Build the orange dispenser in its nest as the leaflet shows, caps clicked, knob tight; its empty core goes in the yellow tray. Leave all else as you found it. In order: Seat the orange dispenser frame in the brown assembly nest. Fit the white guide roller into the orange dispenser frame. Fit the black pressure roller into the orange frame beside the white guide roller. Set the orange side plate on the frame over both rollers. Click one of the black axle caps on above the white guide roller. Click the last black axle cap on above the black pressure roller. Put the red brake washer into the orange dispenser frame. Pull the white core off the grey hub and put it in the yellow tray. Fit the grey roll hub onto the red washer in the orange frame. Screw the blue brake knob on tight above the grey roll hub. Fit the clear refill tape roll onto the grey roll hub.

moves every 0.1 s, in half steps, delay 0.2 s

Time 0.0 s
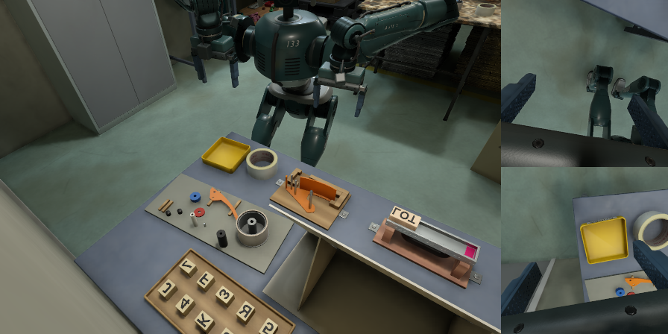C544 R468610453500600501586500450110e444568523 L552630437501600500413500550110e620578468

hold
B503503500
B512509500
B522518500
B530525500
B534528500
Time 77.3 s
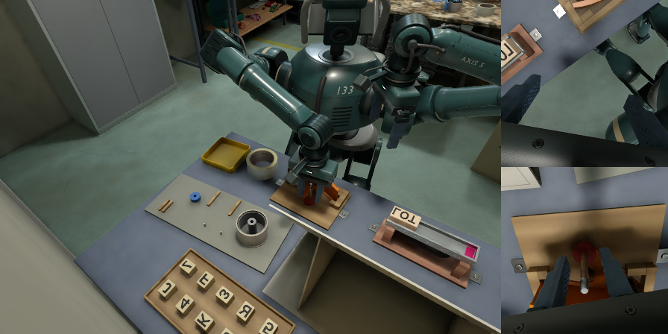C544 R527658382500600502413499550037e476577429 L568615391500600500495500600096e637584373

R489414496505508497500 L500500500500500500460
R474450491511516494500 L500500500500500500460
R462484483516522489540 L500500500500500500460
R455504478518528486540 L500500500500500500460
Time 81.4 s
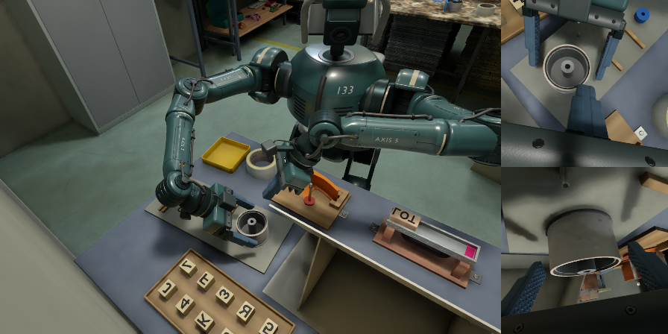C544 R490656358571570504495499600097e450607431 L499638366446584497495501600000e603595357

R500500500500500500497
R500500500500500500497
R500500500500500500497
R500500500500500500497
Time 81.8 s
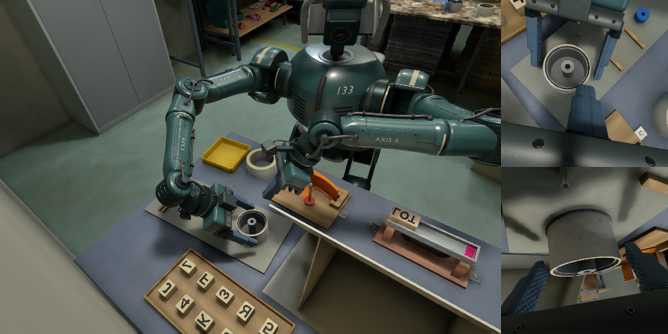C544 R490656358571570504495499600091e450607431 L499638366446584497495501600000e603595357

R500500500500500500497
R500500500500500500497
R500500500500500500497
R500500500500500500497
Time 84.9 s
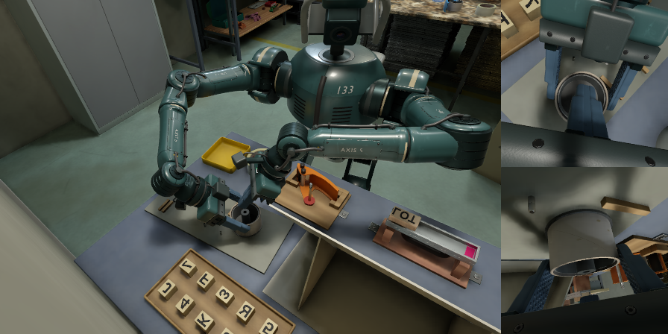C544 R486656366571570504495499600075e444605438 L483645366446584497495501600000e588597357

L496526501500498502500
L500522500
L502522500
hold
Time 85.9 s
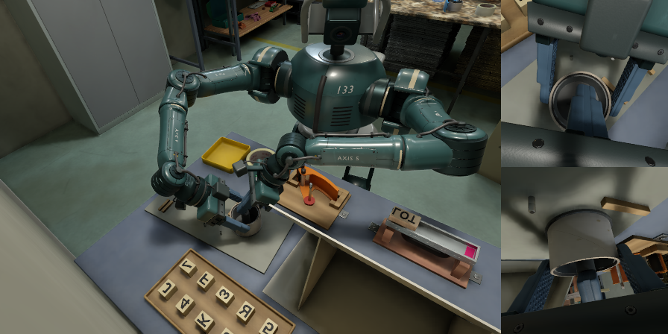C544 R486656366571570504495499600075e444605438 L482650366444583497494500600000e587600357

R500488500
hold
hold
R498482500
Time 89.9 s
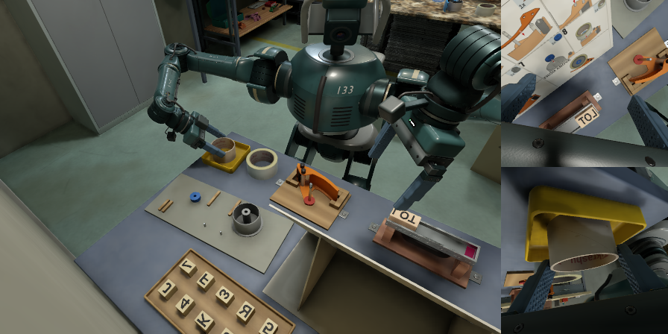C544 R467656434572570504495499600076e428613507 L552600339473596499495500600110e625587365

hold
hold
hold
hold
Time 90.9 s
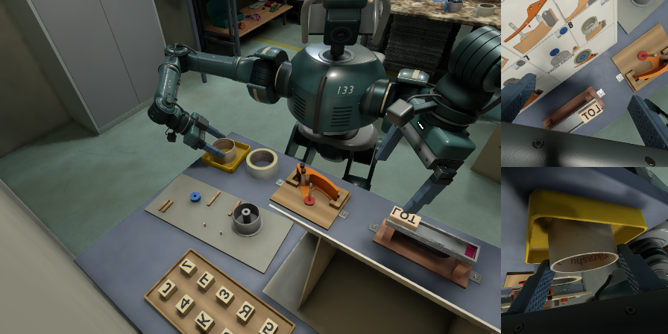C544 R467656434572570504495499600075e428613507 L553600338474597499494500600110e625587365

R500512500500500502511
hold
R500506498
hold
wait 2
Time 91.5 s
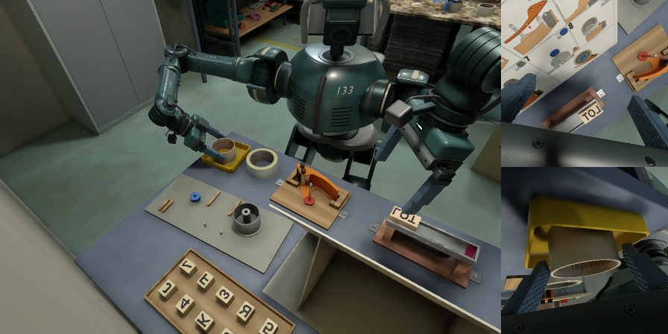C544 R467658434571570505495499600086e428614506 L553600338474597499494500600110e625587365

R500476500
R502450500
R503426493498496502500
R505422485499492506500
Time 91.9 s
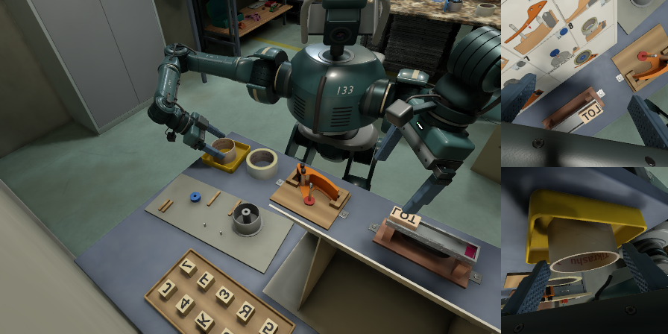C544 R467654434571570504495499600086e428613506 L552600338474597499494500600110e625587365

R511450465498482513500
R516486448497474517460
R516506438498470519460
R516508436496470521460
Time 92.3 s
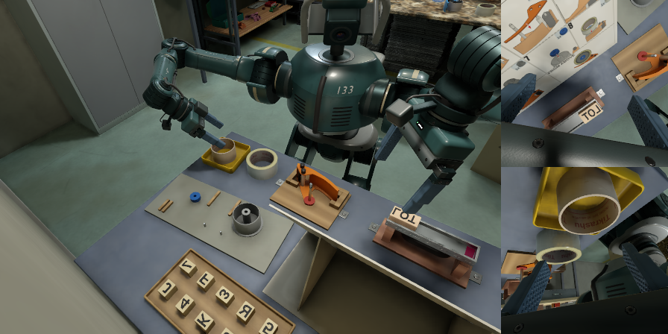C544 R469642427564576512483499599086e428603495 L553600338474597499494500600110e625587365

R518508437492470522460
R518508435492470520464
R516508436491470518500
R516508436489470518500
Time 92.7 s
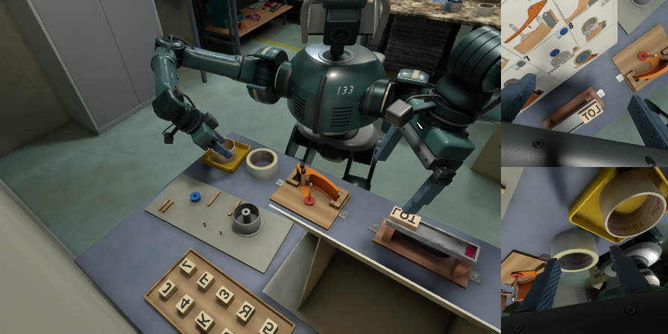C544 R472643415550584520464499593055e430596480 L553600338474597499494500600110e625587365

R516506436487470519500
R516506436487470519500
R517506433485470517500
R517508433485472517500
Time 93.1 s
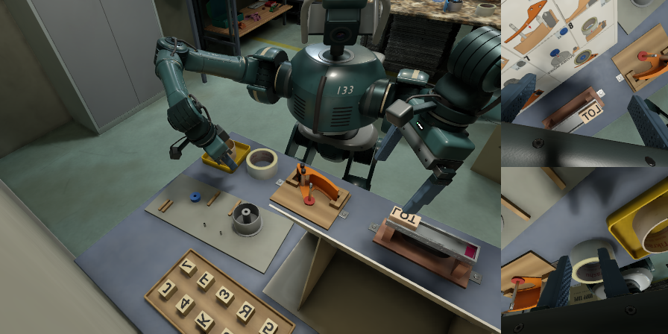C544 R476645399530593523441499581032e437590458 L553600338474597499494500600110e625587365

R517506431485472515500
R517506431483470516500
R517506431482470514500
R517504431482470512500
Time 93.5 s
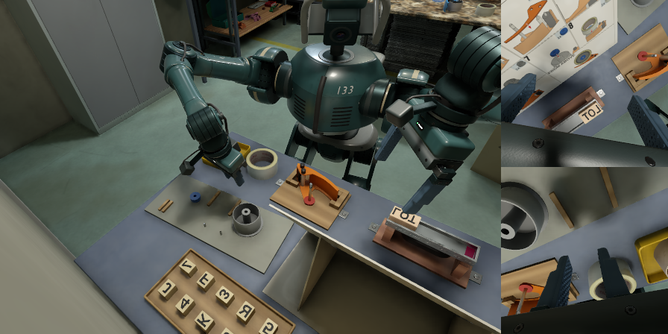C544 R480647385514597517425499566032e446589446 L553600338474597499494500600110e625587365

R517504431482470512500
R516504438482472512500
R515504450485480507500
R509502466489486504500
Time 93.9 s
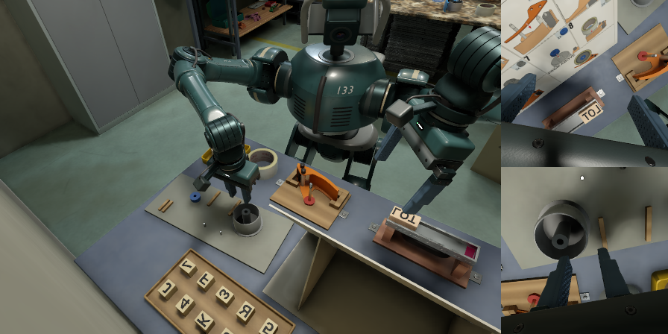C544 R483648370503600507412499548032e453589436 L553600338474597499494500600110e625587365

R505502483
hold
R500500500
hold
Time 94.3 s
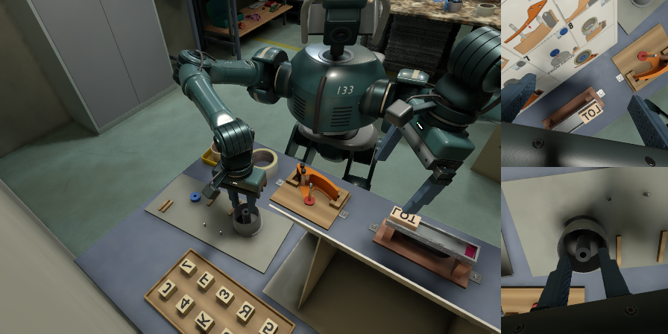C544 R484648366501600502409500542032e455590434 L553600338474597499494500600110e625587365

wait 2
R502520502
R504540501e497508496
R504544501
R502534502
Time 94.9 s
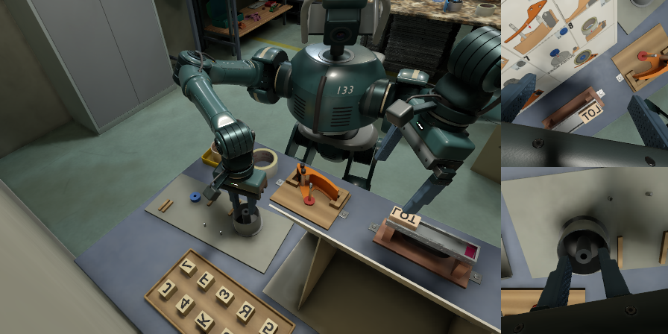C544 R485651366501600502409500542032e455590434 L553600338474597499494500600110e625587365

R500520500
hold
hold
R500500500500500500483
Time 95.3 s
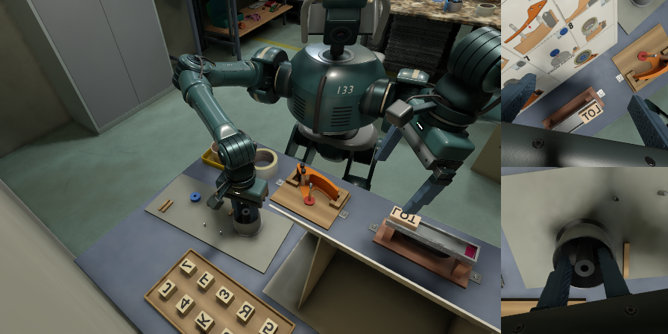C544 R485657366501600502409500542032e454592433 L553600338474597499494500600110e625587365

hold
hold
hold
R500500500500500500492
hold
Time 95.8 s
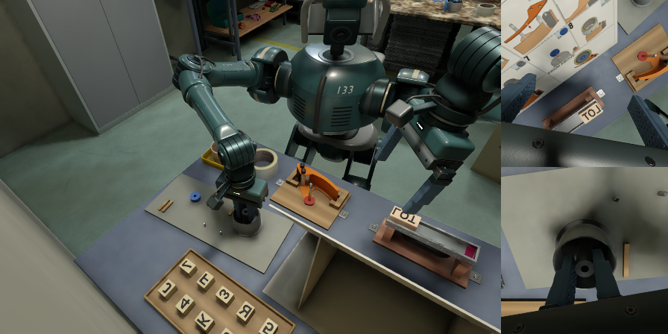C544 R485657366501600502409500542019e454592433 L553600338474597499494500600110e625587365

hold
R507482505500494500504
R516464509500488500500
R529460515500478500500
R543466522500470500500
R550470525500466500500
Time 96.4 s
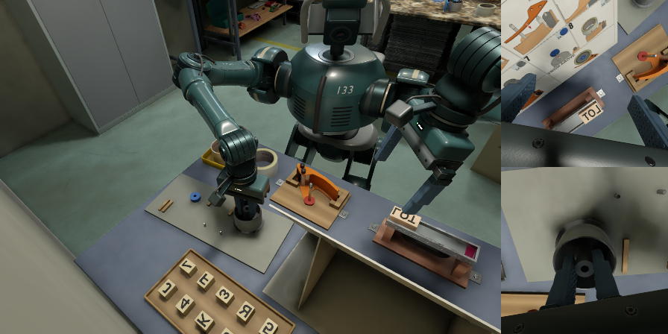C544 R486653367501600502408500539020e455591434 L553600338474597499494500600110e625587365

R550470525500464500500
R550472525500464500500
R548474525500464500500
R548474525500466498500
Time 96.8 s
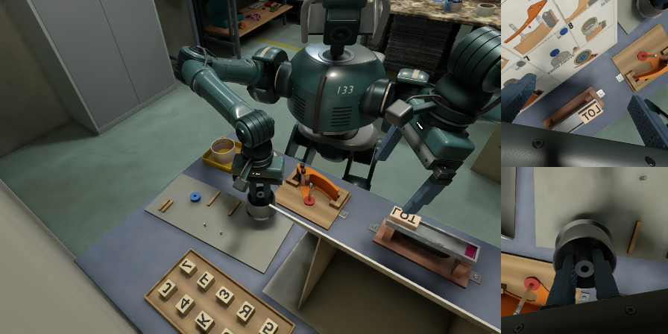C544 R496646372500600501401500515020e457587435 L553600338474597499494500600110e625587365

R547472523500466498500
R547472523500466500500
R545476524500468500500
R534482518500474500500
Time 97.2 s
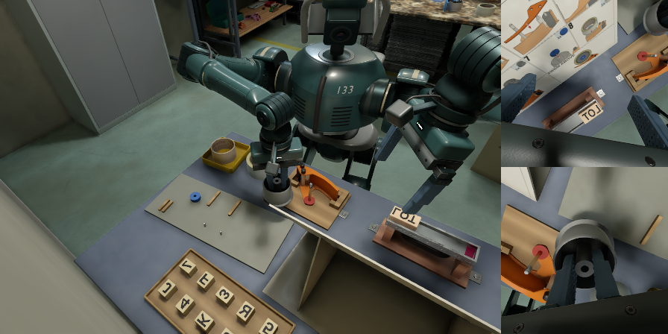C544 R508640377500600501401501486020e460584434 L553600338474597499494500600110e625587365

R523486512502482500500
R511494506
R504498501500498500500
hold
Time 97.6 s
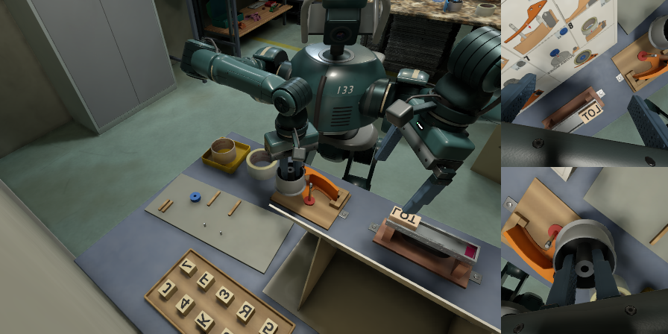C544 R514636381500600501405501470020e462583434 L553600338474597499494500600110e625587365

hold
R518500500
R539500502e525490491
R551500502e534488487
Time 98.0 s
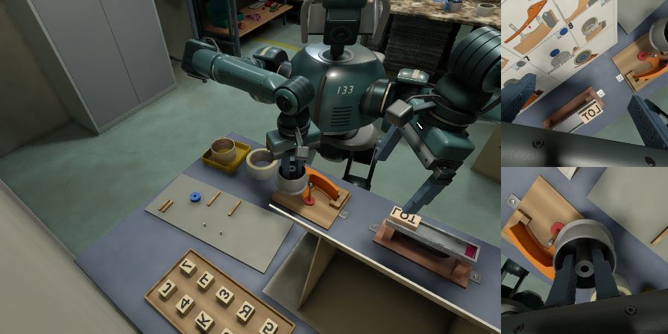C544 R516636381500600501405501469020e463583433 L552600338474597499494500600110e625587365

R551502502
R539508500500500498500
R525512501
R510516500
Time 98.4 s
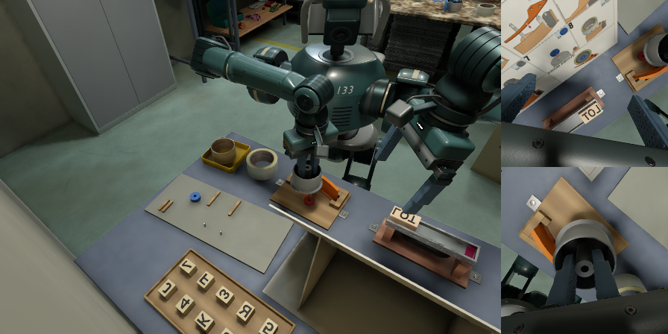C544 R526637381500600501405501469020e469581430 L553600338474597499494500600110e625587365

R502516502
R500510500
hold
hold
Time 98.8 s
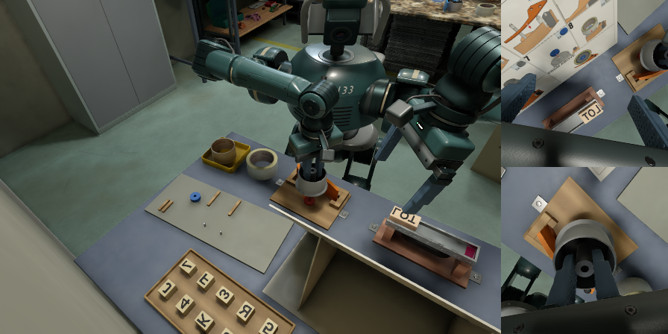C544 R527640381501600501405501469020e470582429 L553600338474597499494500600110e625587365

hold
R500516500
R500534500
R498546500
R498554500
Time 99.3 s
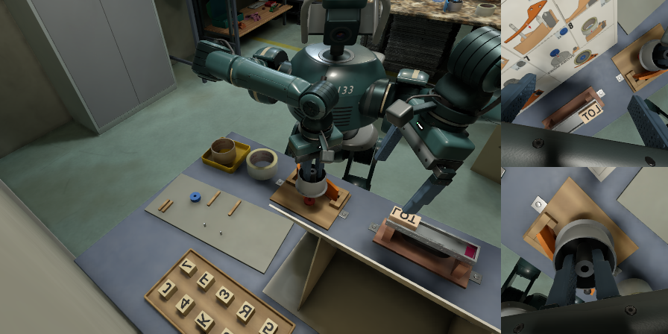C544 R527642381501600501405501469020e469583428 L553600338474597499494500600110e625587365

R498570502
R500544500
R500526500
R500520500
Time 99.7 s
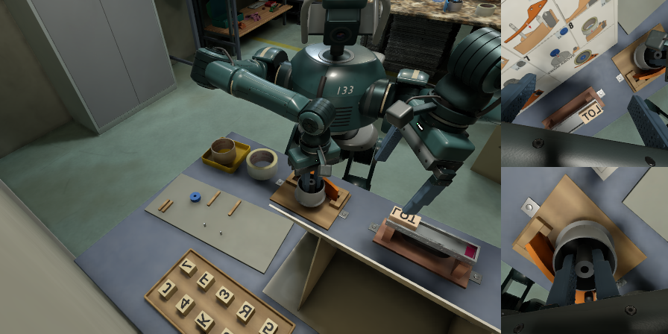C544 R527652381501600501405501469020e468587426 L553600338474597499494500600110e625587365

hold
hold
hold
R500500500500500500510
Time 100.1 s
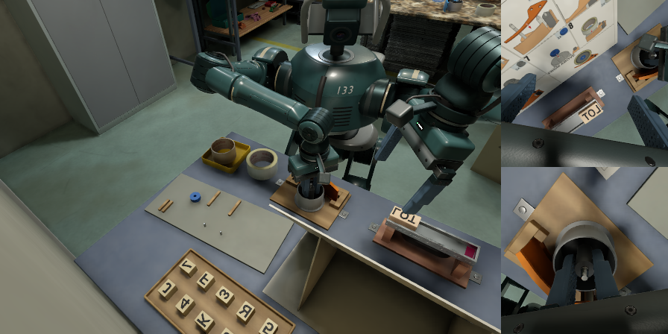C544 R527655381501600501405501469020e468588426 L553600338474597499494500600110e625587365

R500500500500500500507
hold
hold
hold
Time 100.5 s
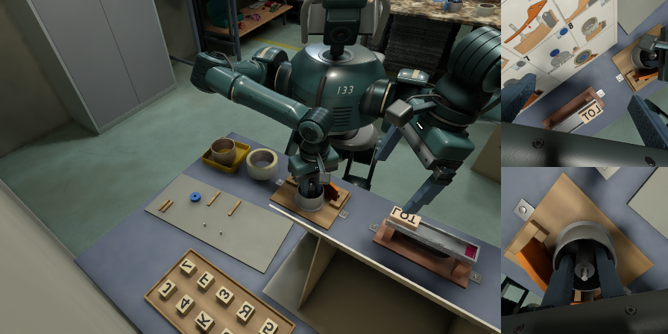C544 R527655381501600501405501469027e468588426 L553600338474597499494500600110e625587365

hold
R500478500
R500452500
R500426500
R494416501500498500500
R472434503500486500500
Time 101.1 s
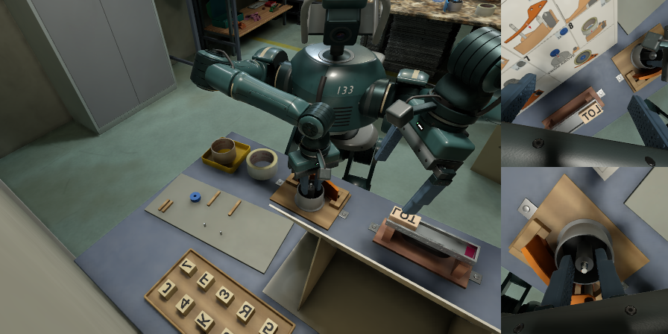C544 R527649381501600501405501469027e468585428 L553600338474597499494500600110e625587365

R446470505500474500515
R432500505500468500500e452510526
R428514506500466500500
R428518506500464500500
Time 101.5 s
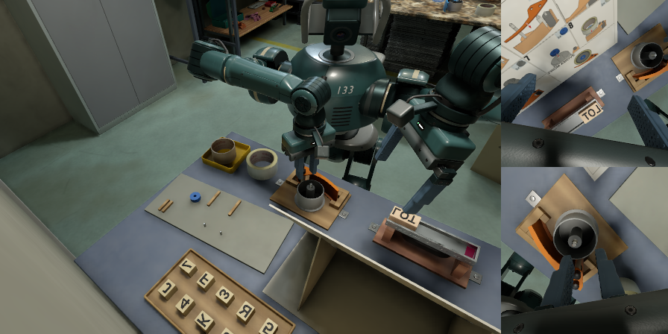C544 R520638382501600501410501457032e462584433 L553600338474597499494500600110e625587365

R426520506500464500500
R428522506500464502500
R428520506500464502500
R428520508500464500500
